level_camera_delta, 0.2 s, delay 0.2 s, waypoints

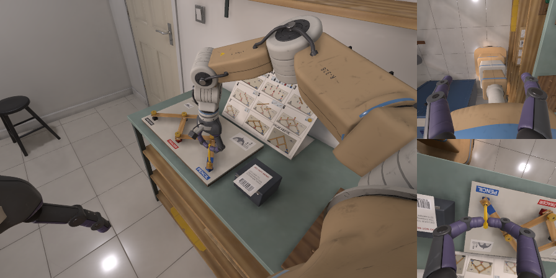R 3 510 508, 1 100 4, -76 -2 65, 3, tips 0 -11 129, 0 8 130. L -210 290 88, 0 100 -1, 76 0 65, 126, tips 0 75 146, 0 -74 147. Base. Head -40 42. Camera 640, 0 67 74, 100 0 0

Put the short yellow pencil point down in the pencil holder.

R500522500500500500497t500502499i500495497 L500500500501500500500 B500500500 E504501
